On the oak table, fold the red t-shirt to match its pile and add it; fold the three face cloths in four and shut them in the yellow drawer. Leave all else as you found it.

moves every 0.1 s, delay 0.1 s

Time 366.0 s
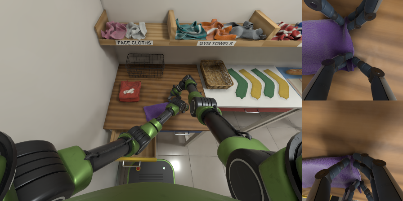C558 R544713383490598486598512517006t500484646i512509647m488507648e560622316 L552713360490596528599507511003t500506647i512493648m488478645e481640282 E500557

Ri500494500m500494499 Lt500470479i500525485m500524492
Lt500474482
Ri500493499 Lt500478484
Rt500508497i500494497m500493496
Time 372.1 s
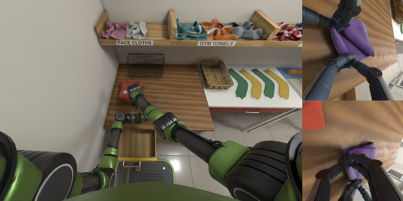C557 R491703371556582505581444514000t500487645i512503646m488501647e521627301 L498703348557572539582446480000t500497642i512500645m488484644e447653246 E500557

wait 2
L502500499
L503500500
hold
L502500500
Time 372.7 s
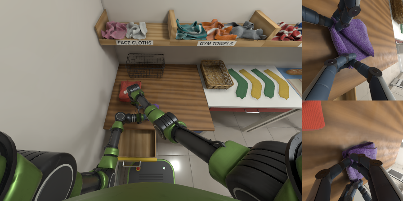C557 R491704371556583505582444514000t500487645i512503646m488501647e521627301 L499703348557572539582446480000t500497642i512500645m488484644e447653246 E500557

hold
L501500499
hold
R501500499 L502501499
R502502499 L505503499
R503503499 L506505500
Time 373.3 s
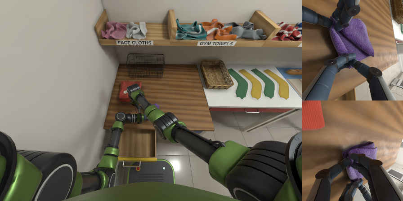C557 R491704371556583505582444514000t500487645i512503646m488501647e521627301 L499704348557572539582446480000t500497642i512500645m488484644e447653246 E500557

hold
R502501499
Rt500515494m500487494 L502500499
Rt500518492i500487494m500485492
Rt500521490i500485492m500482490
R501499499500500499500t500519490i500486492m500484491 Lt500480486i500518489m500516494
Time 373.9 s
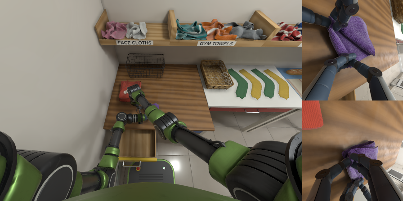C557 R491704371556583505581444514000t500488645i512503646m488501647e521627301 L500705349557572539582446480000t500497642i512500645m488484644e447653247 E500557

R501498499t500510495i500496497m500495496 L500498499t500494494i500506495m500510497
R500497499t500498499i500510500m500511499 L500497499t500514502i500489500m500501501
R499496500t500491501i500517501m500518500 L499496500t500522503i500483501m500496502
R498495500t500490502i500517501m500518500 L499496500t500525504i500482502m500494503
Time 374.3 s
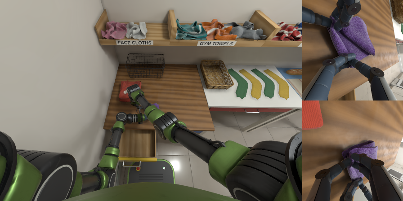C557 R491704371557582505581443514002t500488644i512507646m488506646e521627301 L500704348557573538582446480000t500501641i512497644m488485644e447653247 E500557

R499496499t500491502i500514501 Lt500521503m500493502
Rt500497500i500505500m500506500 Lt500508501m500494502
Rm500501500 Lt500501500
Rt500501500i500498500 Lt500497500i500498500
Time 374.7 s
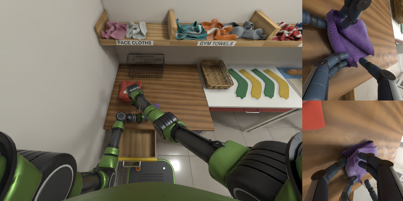C557 R491703371557582505581443514026t500478645i512522647m488521646e521626301 L500704348557572539582446480026t500524645i512481646m488480646e447653247 E500557

hold
Ri500499500
hold
R502500499
R503500499
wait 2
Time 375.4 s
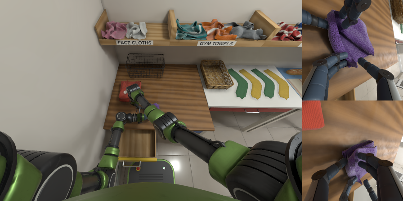C557 R491703371557582505581443514024t500479646i512520647m488520646e521627301 L500704349557572539582446480024t500521645i512480646m488480647e447653247 E500557

Lm500498501
hold
R500499499 L500499499
R498495499 L497496498
R494489499 L492493497
R492481500500500502500 L487487496
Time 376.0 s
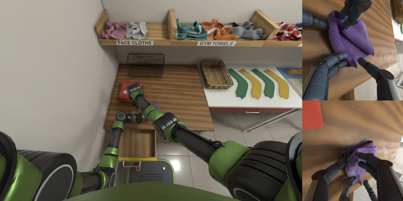C557 R491703371557582505581443514024t500479646i512520647m488520646e521627301 L499703348557572539582446480024t500521645i512480646m488479647e447653246 E500557

R492474500500500503500 L482481495m500500499
R497466500499500508500 L479474493m500501499
R503459501499499513500 L478469491m500502499
R509459502499499517500 L480469491
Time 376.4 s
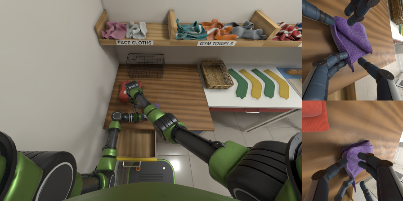C557 R488695371554584505583446514024t500479646i512520647m488520646e522628300 L494697347557572539582446480024t500521645i512480646m488479647e447653243 E500557

R513464502499499518500 L483473491500500501500
R517473503500499516500 L487478493500500503500
R519482504501500514500 L490483494501499506500
R524488504501500512500 L492487495501498508500
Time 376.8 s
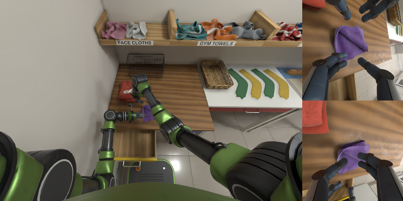C557 R491682372535594505592465516024t500479646i512520647m488520646e530634297 L487688344556573539582447480024t500521645i512480646m488480647e448652240 E500557

R529491504501500511500 L493488495501498509500
R535491505502500510500 L494489495502498510500
R540493505502500510500 L495490495502498510500
R545494506502500510500 L496492496502498510500
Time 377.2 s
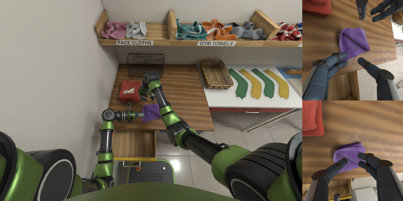C557 R500679374521598506596478516024t500479646i512520647m488520646e538638295 L484683343548578541588456481024t500521645i512480646m488480647e448652237 E500557

R549495506502500510500 L497493496501498509500
R551496506501500510500 L498494497501498509500
R550497506501500509500 L498495498501498508500
R543498505501501508500 L499497499502499507500
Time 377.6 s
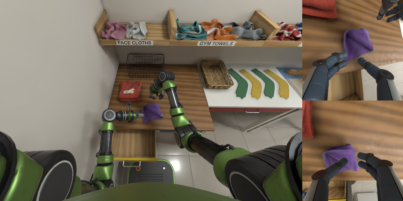C557 R516677376509599509598490515024t500479646i512520647m488520646e547641292 L482681342537582543593467483024t500521645i512480646m488480647e447652235 E500557

R534500503501501506500 L500499499501499505500
R521499502
R510499501
R503499500
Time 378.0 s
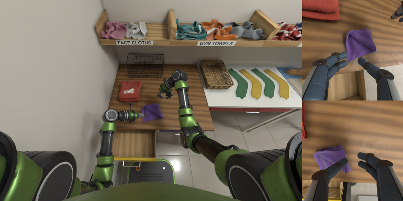C557 R529677378500600510599498514024t500479646i512520647m488520646e553642291 L481681342531584545595474484024t500521645i512480646m488480647e447652234 E500557

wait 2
L500499499
hold
L499499499
L499499498
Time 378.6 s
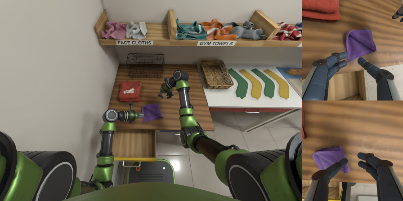C557 R530677378500600510599498514024t500479646i512520647m488520646e554642291 L481681342531584545595474484024t500521645i512480646m488480647e447652234 E500557

hold
hold
hold
R500503499500498502500t500498500i500502500m500502500 L501502500498499501500t500499500i500501500m500501500
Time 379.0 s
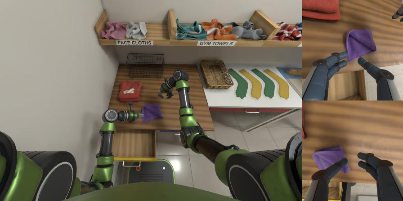C557 R530677378500600510599498514024t500479646i512520647m488520646e554642291 L481680341531584545595474484024t500521645i512480646m488480647e447652234 E500557

R499507499499497504500 L502506501496499502500t500497499i500502499m500502499
R498512499498496508500 L504511501493498503500t500501500i500499500m500501500
R497516499497494510500 L504515502490497504500t500497499i500502499m500502499
R496519498497493512500 L505519502488495505500t500495498i500504499m500504499
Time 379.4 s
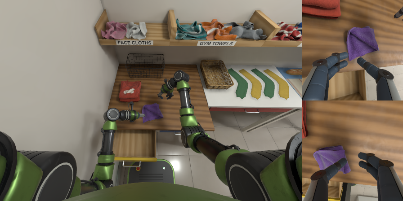C557 R529680378494599508598504518028t500477646i512522647m488522646e555642292 L482683342528587540596475487022t500520645i512481646m488481646e447652236 E500557

R495522498496492513500 L506521503487495505500t500492498i500506499m500506499
R494523498496492514500 L507523502487495505500t500494498i500505499m500505499
R493524498496493514500 L508523503487495505500t500505502i500497501m500497501
R490523497496494512500 L508524503488495505500
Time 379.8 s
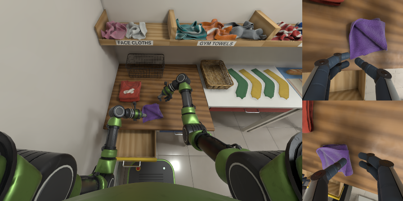C557 R527688378478598502594521527028t500477646i512522647m488522646e557640294 L484691343520594528598480496010t500513643i512486645m488486645e446653242 E500557

R489523496495495511500 L508525503489496504500
R487523496495495510500 L507526502490496504500i500498501
R487523496495496509500 L506525501491496503500
R487522496 L504524501494497502500
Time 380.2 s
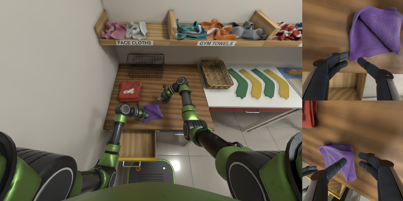C557 R522696377465593494588535531028t500477646i512522647m488522646e557637299 L486701344514598515599485504022t500520645i512481646m488481646e447653248 E500557

R488519496 L502521500
R490515495 L500517499
R493510496 L500512498
R496506497 L500507499
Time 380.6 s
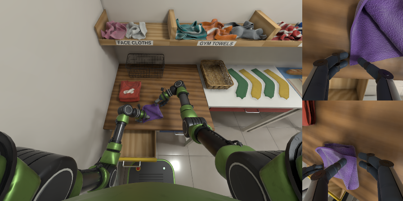C557 R518703375462592492587539531028t500477646i512522647m488522646e556635302 L487708344512599511599487506022t500520645i512481647m488481646e447653251 E500557

L500503499
hold
Lm500499501
hold
R500499499t500504500i500496500m500496500 Lt500496500i500504500m500502501
R500499497t500505500i500495500 Lt500495500i500505500m500503501
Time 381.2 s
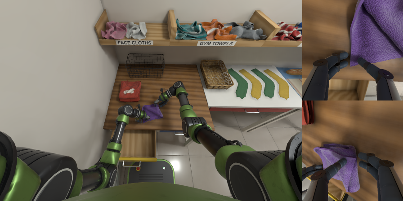C557 R518704375462592492587538531028t500477646i512522647m488522646e556635302 L487709344512599511599487506022t500520645i512481647m488482646e448653251 E500557

R501498496t500505500i500495500m500495500 Li500505500
R501498496t500505500i500495500m500495500 Lt500495500i500505500m500503501
Rt500505500i500495500m500495500 Lt500495500i500505500m500503501
R500499498t500505500i500495500m500495500 Lt500495500i500505500m500503501
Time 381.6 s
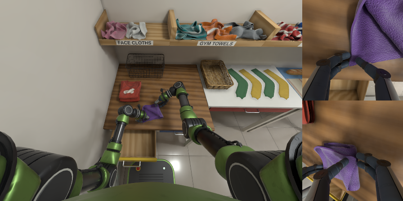C557 R518704374462592492587538531017t500483646i512516647m488517646e556636301 L487709344512599512599487506012t500515645i512486647m488485646e448653251 E500557

Rt500506500i500495500m500495500 Lt500495500i500505500m500503501
R500499499t500506500i500495500m500495500 Lt500495500i500505500m500504501
Rt500506500i500495500m500495500 Lt500494500i500506500
Rt500506500i500495500m500495500 Lt500494499i500506499m500505500
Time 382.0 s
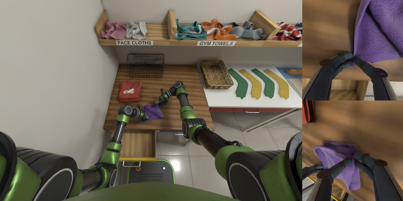C557 R518704374462592492587538531005t500489646i512511647m488511647e556636301 L487709344512599512599487506004t500511646i512492647m488488647e448653251 E500557

Rt500506500i500494500m500495500 Lt500493500i500506500m500506500
Rt500507499i500494500m500495500 Lt500498499i500506500
Rt500503499i500493500m500494500 Lm500507499
R500498499i500492499m500493499 L500501499t500489495i500507496m500507497
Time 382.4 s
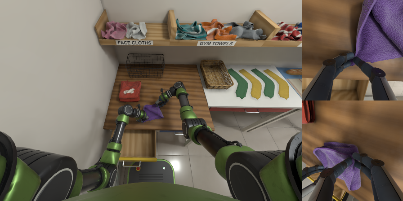C557 R518704374462592492587538531000t500491647i512508648m488509648e556636301 L487708344512599512599487506001t500510647i512495648m488489648e448653251 E500557

R499495498501500499500m500492498 L501499499t500477489i500515492m500515493
R498492497502500497500t500511495i500492496m500493496 L502495499t500467481i500523486m500523488
R497490496503500496500t500523488i500484491m500485492 L503491499t500467478i500525485m500525486
R497487495504500495500t500533480i500476486m500477487 L503489499t500471480m500519489
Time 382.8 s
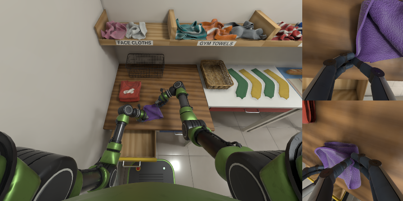C557 R518702374464593493588536532000t500491647i512504648m488506647e556637299 L487708344512599512599487506000t500503644i512496647m488498644e447653251 E500557

R497486494505500494500t500534478i500475485m500475486 L503487500t500478486i500522488m500513493
R497486495505501494500t500532479 L503487501t500485491i500517491m500508496
R496487495504501495500m500476486 L503488500t500490495i500513494m500504499
R497490496503501496500 L502490500
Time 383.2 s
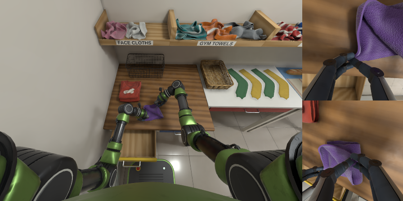C557 R517697372470596499590528533000t500495645i512503647m488505647e555641293 L488703344512599512599487506000t500501643i512496647m488498644e448653251 E500557

R498492496502500497500 L502493500t500489495m500505498
L501496500m500506497
hold
R500499499
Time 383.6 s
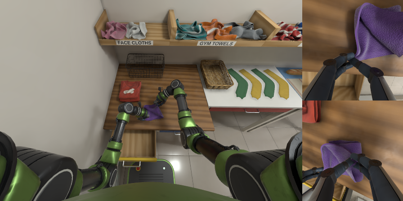C557 R516695372474596501591524534000t500495645i512503647m488505647e554642291 L489701344513599512599487506000t500501644i512496648m488496645e448653252 E500557

L500499499
hold
L500499499
R500498499 L501496499501499499500
R499497498501500498500 L502493499503498497500
R498495497501500497500 L504490499505497494500
R498494496502501496500 L506489500506496491500
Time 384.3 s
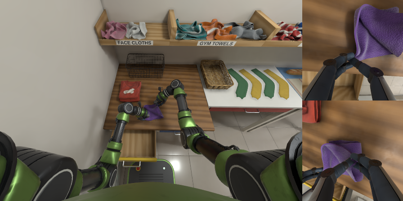C557 R516695372474597501591524534000t500495645i512503647m488505647e554642290 L489700344514598513599485507000t500501644i512496648m488496645e448653251 E500557

R498493496502501495500 L508489501507495489500
R498492496502501495500 L510491501508494488500
R497492497502500496500i500476485 L511495501507495490500
R497493496501500496500 L513499502506496492500i500514493
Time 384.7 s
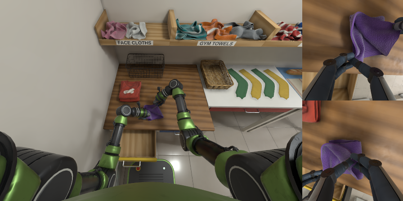C557 R515693371480598504593518533000t500495645i512503647m488505647e553643288 L492697345524595522596473511000t500501644i512496648m488496645e447653246 E500557

R498494496 L514504503
R498494497 L514509503
L509512502
L504513500
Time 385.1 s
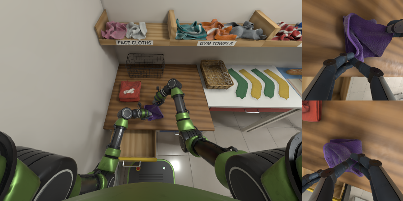C557 R515690370483598504593515533000t500495645i512503647m488505647e552644288 L497698346530592527593466513000t500501644i512495648m488496645e446653244 E500557

L501514499500500499500
L499514499
L498512499
L498509499
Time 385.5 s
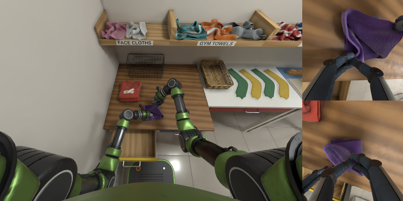C557 R514690370483598504593515533000t500495645i512503647m488505647e552644287 L498703347530591527593465513000t500501644i512495648m488496645e446653245 E500557

L499506499
hold
hold
hold
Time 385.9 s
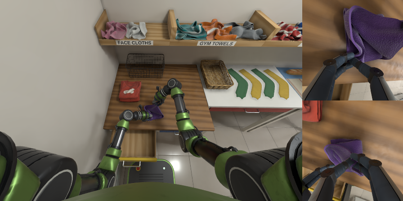C557 R514690370483598504593515533000t500495645i512503647m488505647e552644287 L498705347531591527593465513000t500501644i512495648m488496645e446653245 E500557

L501496499502500499500
L503492500503501497500
L506488500505502495500
L509484500507503493500
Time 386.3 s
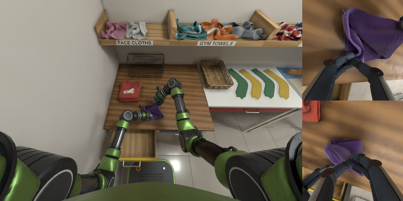C557 R514690370483598504593515533000t500495645i512503647m488505647e552644287 L498704347533590529592463511000t500501644i512495648m488496645e446653244 E500557

L511481500509503492500
L513479500510503491500
L516477500507502493500
L518476500504502496500
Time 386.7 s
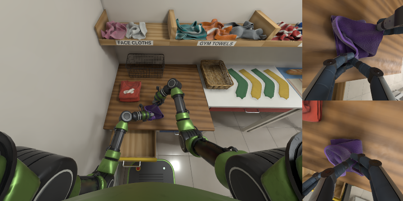C557 R514690370483598504593515533000t500495645i512503647m488505647e552644288 L502697347542583537588453504000t500501644i512495648m488496645e446653242 E500557

L516479500
L510485500
L498496498
L487505497
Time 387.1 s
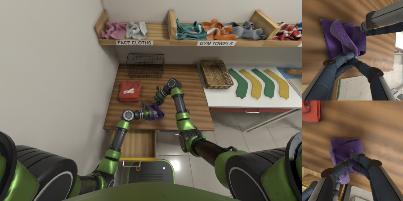C557 R514690370483598504593515533000t500495645i512503647m488505647e552644288 L507691348544581538587452502000t500501644i512495648m488496645e445653242 E500557

R500499498 L479513496
L476517496
L478519496497498503500
L481519496493497507500
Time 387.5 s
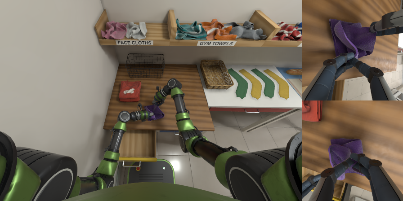C557 R514690369483598504593515533000t500495645i512503647m488505647e552644287 L500695347544581538587452502000t500501644i512495648m488496645e446653240 E500557

L486519497491496509500
L489518498491497509500
L492516498492497508500
L494512499494498506500
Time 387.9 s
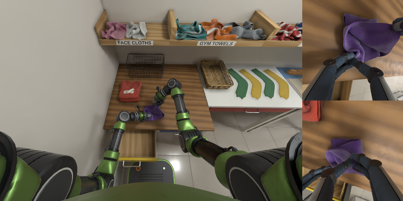C557 R514690369483598504593515533000t500495645i512503647m488505647e552644287 L495702346535589531592461510000t500501644i512496648m488496645e446653241 E500557

hold
hold
hold
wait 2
R503497498503501500500 L500495499502501501500
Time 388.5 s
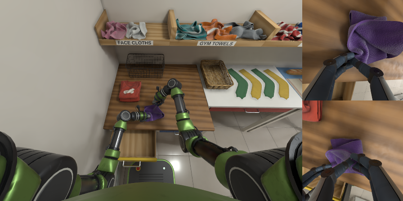C557 R514690369483598504593515533000t500495645i512503647m488505647e552644287 L494705346531591528593465513000t500501644i512496648m488496645e446653243 E500557

R505494496505501500500 L500489499505503502500
R509490494509502500500 L499482498508506503500
R512487492511503500500 L499476499511508503500
R515485491513504499500 L499471499513509504500
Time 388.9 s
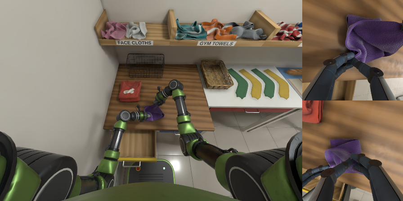C557 R517688368483598511594512533000t500495645i512503647m488505647e553645284 L494701345530590532594467506000t500501644i512496648m488496645e446653241 E500557

R516483490515504499500 L499469500514510504500
R516483490516504499500 L500469499515511505500
R516483489516504500500 L500470500515511505500
R515482489515503499500 L500472500515511506500
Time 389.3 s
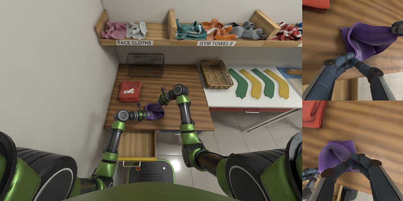C557 R522682366485594530595506530000t500495645i512503647m488505647e555649272 L493690346530585544595472489000t500501644i512496648m488496645e445652239 E500557

R514482490514502499500 L500475500515510508500
R514482491513501499500 L500477500514509510500
R514483491512501499500 L501479500514509511500
R514483491511501499500 L501479501513509511500
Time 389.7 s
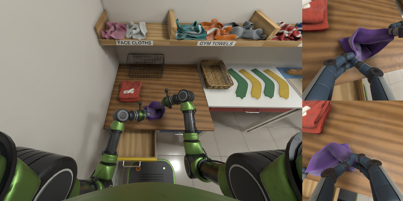C557 R527676363487588546596500528000t500496645i512502646m488505647e556652261 L493681347527579555595485474000t500501644i512496648m488496645e445652237 E500557

R513483491511501499500 L501480501513509511500
R513483491511501499500 L501481501514509511500
R513483491511501498500 L501482500514509511500
R513484491512500498500 L501483501514508511500
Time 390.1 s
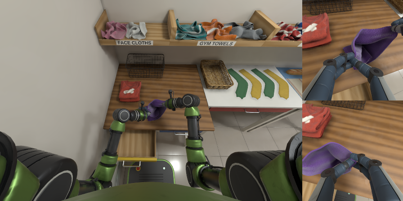C557 R532670360488581557596495526000t500496645i512502646m488505647e557653253 L494674348524572565592503462000t500501644i512495648m488496645e444652236 E500557

R512484491512500499500 L501483501513508512500
R512484491511501499500t500529480 L501483501513509512500
R512484492511501499500 L500483500514509512500
R511484492511501499500 L500484500514509511500
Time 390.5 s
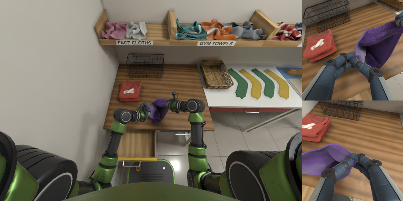C557 R536664358490573568596490525000t500496645i512502646m488505647e557653245 L494668349522564574586523455000t500501644i512495648m488496645e443652236 E500557

R511484492512501499500 L500484499513509511500
R509485491511501499500 L500484499512508512500
R509485491510501498500 L500483499511508513500
R509486492509501498500 L500483499509508515500
